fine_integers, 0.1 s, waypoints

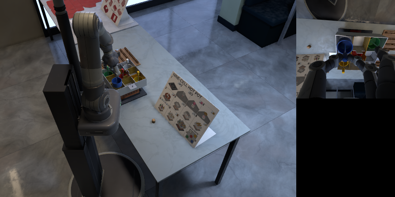R 110 380 1073, 13 12 -99, -52 85 3, 10, tips 0 -20 176, 30 94 176, 0 14 178, -30 95 176. Base. Camera 334 -921 2199, -1 69 -73, 100 1 0
11006,37982,107314,-8030,28752,1163,1038,0,-1961,17572,3034,9436,17628,0,1408,17794,-3034,9466,17604,0,0,0

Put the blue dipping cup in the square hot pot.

11406,37985,106714,-8029,28754,1168,0,0,-1109,17224,3034,9512,17638,0,81,17212,-3034,9471,17599,29,1,-2
